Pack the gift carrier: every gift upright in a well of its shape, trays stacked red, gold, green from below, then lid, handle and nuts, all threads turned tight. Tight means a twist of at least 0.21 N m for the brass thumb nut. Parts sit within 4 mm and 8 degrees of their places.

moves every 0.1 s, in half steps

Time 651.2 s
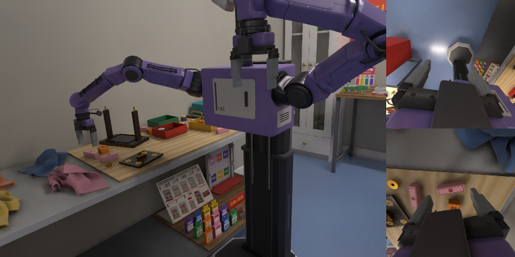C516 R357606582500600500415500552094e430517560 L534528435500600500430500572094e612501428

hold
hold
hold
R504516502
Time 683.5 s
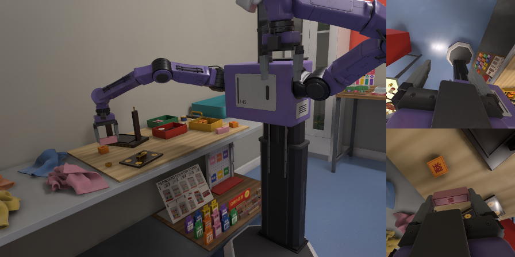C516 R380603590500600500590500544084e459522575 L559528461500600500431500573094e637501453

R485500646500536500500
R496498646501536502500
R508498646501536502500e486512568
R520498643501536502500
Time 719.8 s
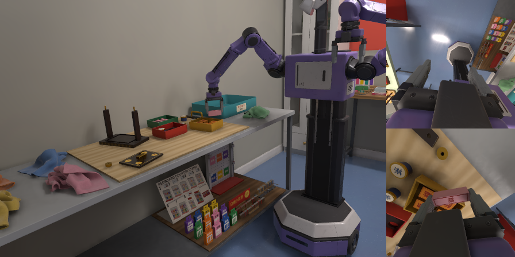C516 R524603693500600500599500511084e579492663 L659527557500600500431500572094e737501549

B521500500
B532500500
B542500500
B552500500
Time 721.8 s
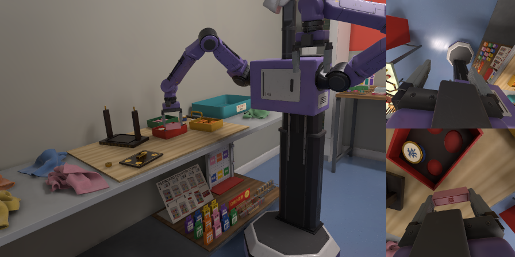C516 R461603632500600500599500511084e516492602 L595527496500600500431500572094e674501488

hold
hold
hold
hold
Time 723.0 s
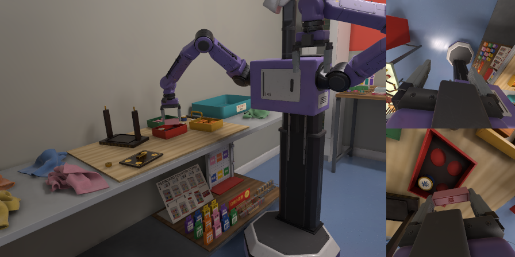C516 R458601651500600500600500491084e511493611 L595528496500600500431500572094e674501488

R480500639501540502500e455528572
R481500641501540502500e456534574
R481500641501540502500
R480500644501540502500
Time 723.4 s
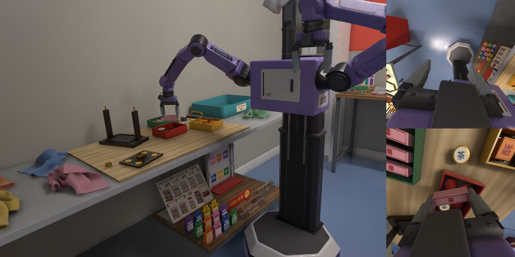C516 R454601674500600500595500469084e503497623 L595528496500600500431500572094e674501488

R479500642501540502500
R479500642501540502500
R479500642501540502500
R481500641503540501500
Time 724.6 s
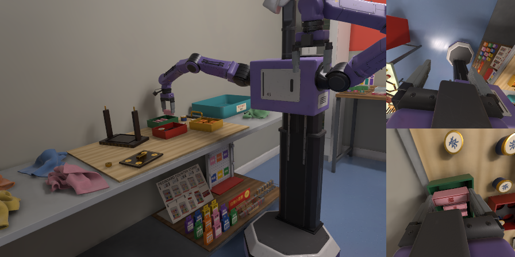C516 R447603723500600500569500428084e498521662 L595528496500600500431500572094e674501488

hold
hold
R500514500499498498500
R499530498
R501546497
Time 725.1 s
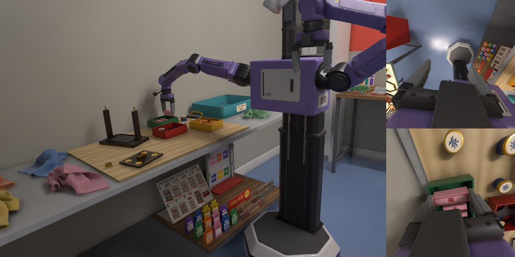C516 R447605723500600500570500428084e498522663 L595528496500600500431500572094e674501488

R499554498
R500554500
R500548500
R500538500
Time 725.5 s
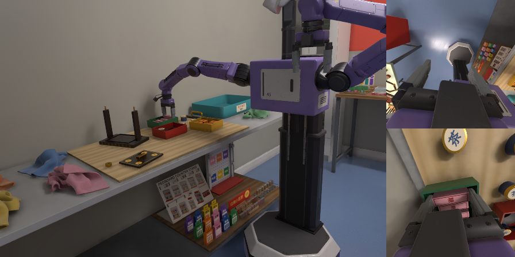C516 R447614723501600500570499428084e498527665 L595528496500600500431500572094e674501488

R500526500
R500516500
hold
hold
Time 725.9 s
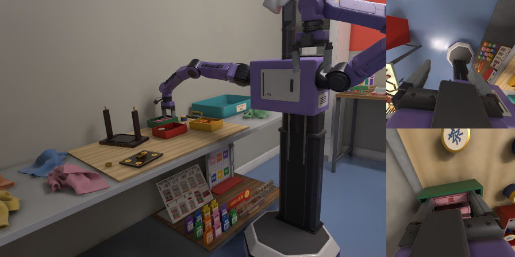C516 R447617723500600500570500428084e498529665 L595528496500600500431500572094e674501488

hold
hold
R500500500500500500510
R500500500500500500509
hold
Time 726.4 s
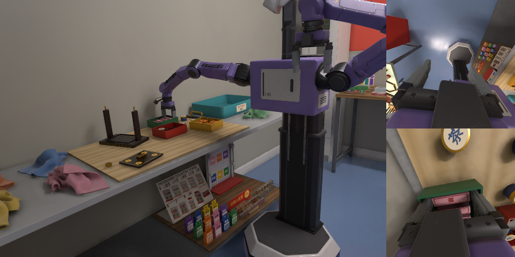C516 R447617723500600500570500428094e498529665 L595528496500600500431500572094e674501488

hold
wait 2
R500478500
R504458502500496500500
R521440511500484500500e498462482
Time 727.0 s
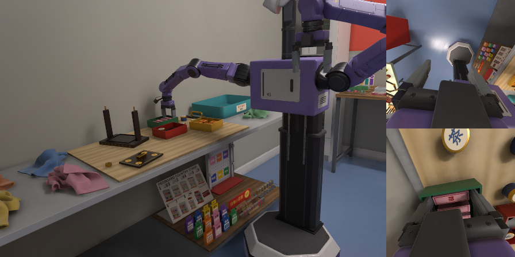C516 R447615723500600500570500429093e498527665 L595528496500600500431500572094e674501488

R544440522500470500500e503454486
R568454538500454500500
R587470550500444500500
R595486554500440500500
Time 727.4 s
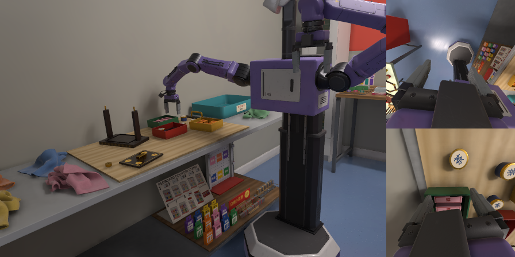C516 R456607728500600500584500445093e499520664 L595528495500600500431500572094e674501488

R591494552500442500473
R578498543500450500500
R561498535502460499500
R539498521
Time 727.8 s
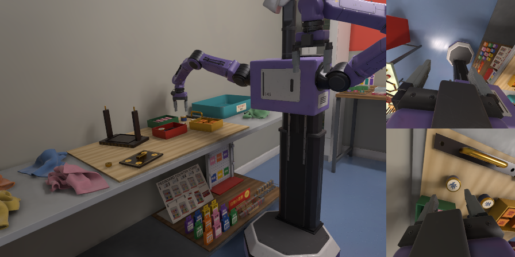C516 R469606736499600500596501473066e502516667 L595528496500600500431500572094e674501488

R520500509501488497500
R507500503
hold
R500500500500500500500
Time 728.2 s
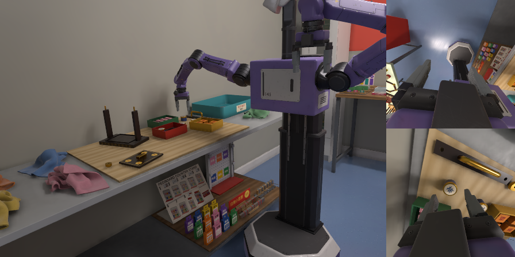C516 R472606737500600500598500478066e503516667 L595528496500600500431500572094e674501488

hold
hold
hold
R497518499
R497536499
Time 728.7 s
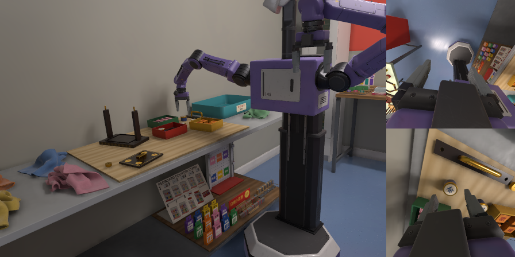C516 R472607737500600500598500478066e503516667 L595528496500600500431500572094e674501488

R497556499
R497562499
R499558498
R500548500
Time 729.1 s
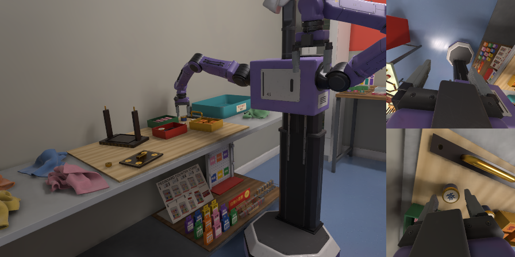C516 R471617737500600500598500478066e502521670 L595528496500600500431500572094e674501488

R500530500
hold
hold
hold
hold
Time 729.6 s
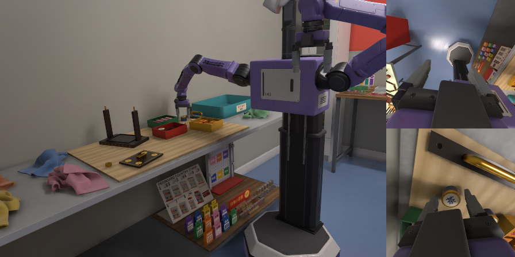C516 R471619737500600500598500478066e502523671 L595528496500600500431500572094e674501488

R500500500500500500460
R500500500500500500460
R500500500500500500460
R502500499500500500490
R502500499500500500490
R500500500500500500490
hold
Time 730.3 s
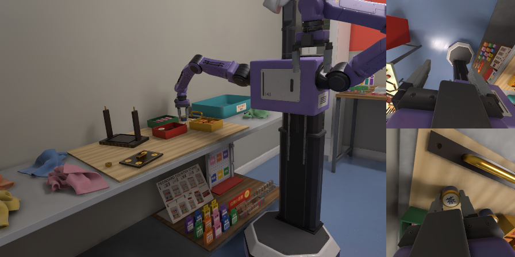C516 R471619737500600500598500478042e502523671 L595528496500600500431500572094e674501488

hold
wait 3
R502474499500498500500
R499448494500494500500
R494420471500480500500
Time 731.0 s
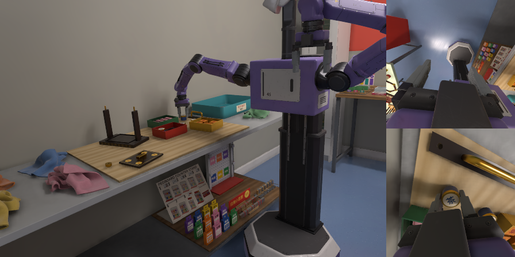C516 R471617737500600500598500479042e502521670 L595527496500600500431500572094e674501488

R486412443500466500500
R478426410500454500500
R472450386500448500500e490432412
R468474372499446498500
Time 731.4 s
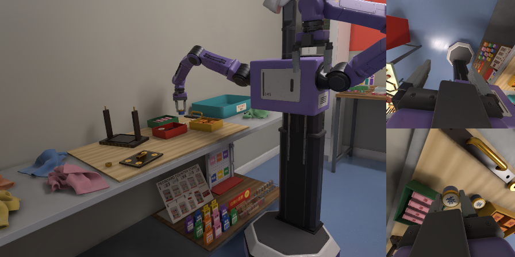C516 R468604725499600501600501501042e501509659 L595528496500600500431500572094e674501488

R466490366499446498500
R467498363499446498500
R467500363499446498500
R467500363499446498500
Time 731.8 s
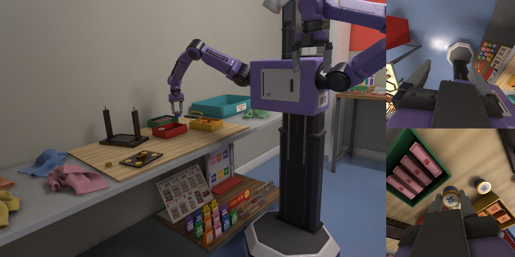C516 R463603703500600501595500531042e501501644 L595528496500600500431500572094e674501488

R467498363499446498500
R468500367497448499500e509476426
R470500375498452501500e510482433
R474500394498458501500
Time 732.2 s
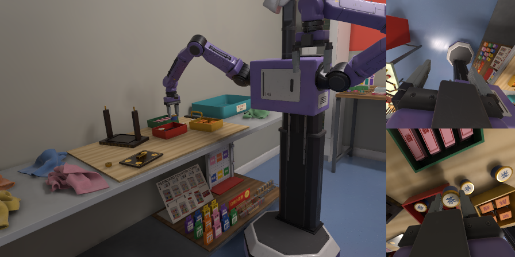C516 R458603681500600500582500558042e503497632 L595528496500600500431500572094e674501488

R479500417500466500500
R487498449
R494500475499490498500
hold
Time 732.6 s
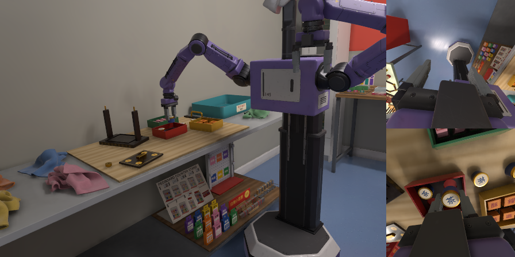C516 R455603670500600501572500569042e504496626 L595528496500600500431500572094e674501488

hold
hold
hold
R500514500
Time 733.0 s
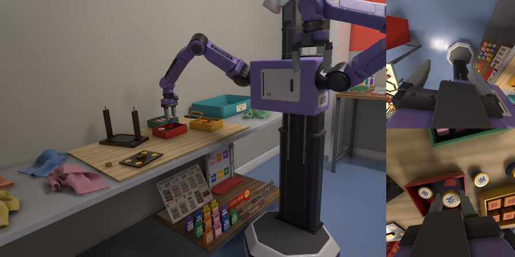C516 R455603670500600500572500570042e504496626 L595528496500600500431500572094e674501488

R499530503
R499548503
R499554503
R500554500
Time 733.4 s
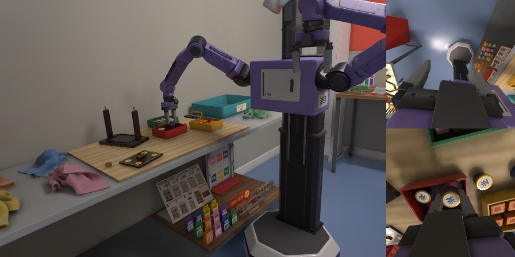C516 R455609670501600500572500570042e502499628 L595528496500600500431500572094e674501488

R500548500
R502538499
R500528500
hold
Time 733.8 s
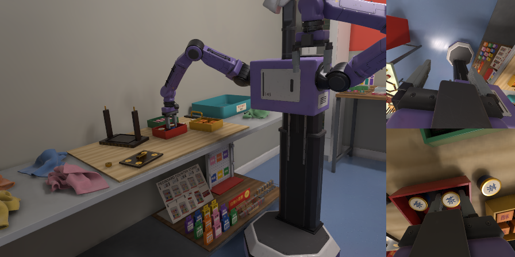C516 R455616670500600500572500570042e499503630 L595528496500600500431500572094e674501488

hold
hold
R500502500500500500510
hold
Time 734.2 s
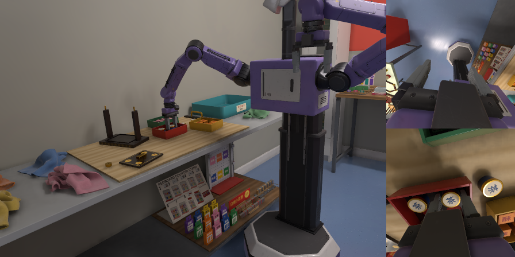C516 R455617670500600500572500569052e499503630 L595528496500600500431500572094e674501488

hold
hold
hold
R502476499
R503454501500504500500
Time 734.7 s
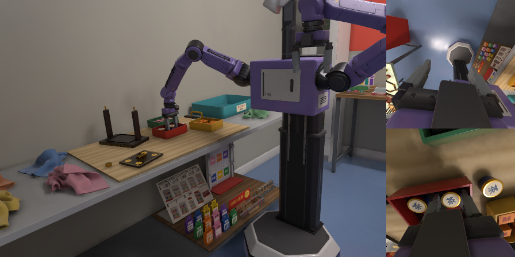C516 R455617670500600500572500569052e499503630 L595528496500600500431500572094e674501488

R510440508500520500500
R519444519500540500500
R529460532500556500500e512482488
R537476541500566500500
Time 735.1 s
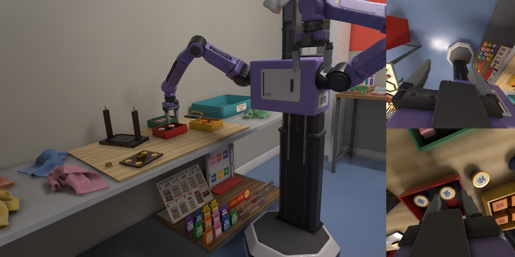C516 R457608673500600500583500556052e502498628 L595528496500600500431500572094e674501488

R540486546500572500500
R543492546500574500514
R543494546500574500500
R544496545500572500500
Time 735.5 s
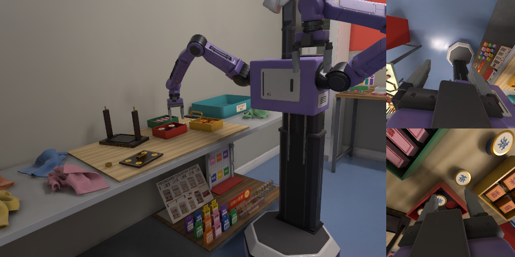C516 R464606680500600500598500518066e503497629 L595528496500600500431500572094e674501488

R542498545500570500500
R540498541500564500500
R527500528500546500500e497506502
hold
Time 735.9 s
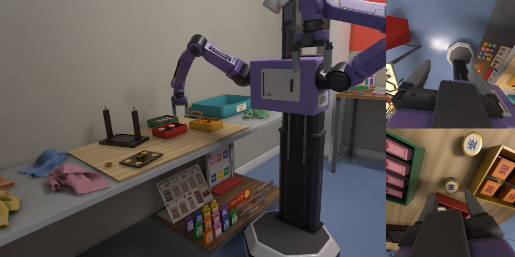C516 R470606687500600500598500481066e503497631 L595528496500600500431500572094e674501488

R506500506
hold
hold
hold
R500518500
